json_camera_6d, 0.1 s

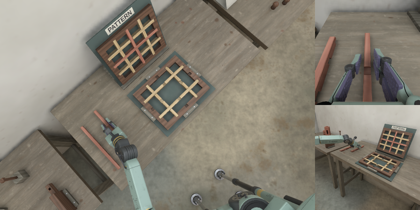R -266 104 1128, -55 -45 70, 73 -67 14, 28. Base. Camera 1162, 0 -20 -98
{"arm": {"position": [-0.266, 0.104, 1.128], "rotation": [-0.413, -0.584, -0.699, 0.725, -0.675, 0.136], "gripper": 0.028}, "base": [0.000, 0.000, 0.000]}

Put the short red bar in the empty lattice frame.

{"arm": {"position": [-0.266, 0.105, 1.133], "rotation": [-0.411, -0.585, -0.699, 0.726, -0.674, 0.137], "gripper": 0.028}, "base": [0.000, 0.000, 0.000]}
